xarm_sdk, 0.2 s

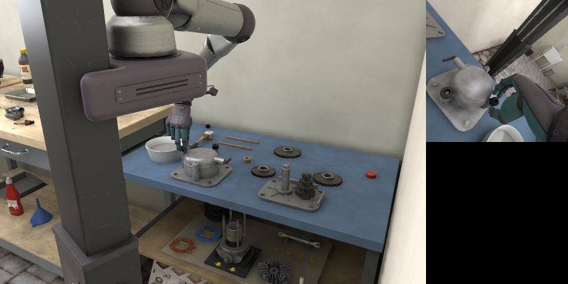R 353 295 90, 0 1 -100, -79 -62 -1, 29, tips 15 25 124, 24 68 125, 6 69 125, -10 40 60, -22 41 54. Base. Camera -314 -638 572, 60 70 -38, 76 -65 -1
arm.set_servo_cartesian([353.3, 295.2, 90.3, -179.6, 0.4, -51.9])
arm.set_gripper_position(253)
arm.move_thumb(15.2, 25.2, 124.2)
arm.move_index(23.6, 68.5, 125.0)
arm.move_middle(6.4, 69.0, 125.3)
arm.move_ring(-10.0, 40.4, 60.1)
arm.move_little(-21.9, 40.6, 54.3)
base.move(0.0, 0.0, 0.0)

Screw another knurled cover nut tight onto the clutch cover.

arm.set_servo_cartesian([353.1, 296.4, 91.5, -180.1, 0.2, -17.9])
arm.set_gripper_position(242)
arm.move_thumb(15.2, 26.2, 124.2)
arm.move_index(23.6, 67.7, 125.0)
arm.move_middle(6.7, 68.4, 125.3)
arm.move_ring(-10.0, 41.3, 62.4)
arm.move_little(-20.9, 39.7, 56.6)
base.move(0.0, 0.1, 0.0)
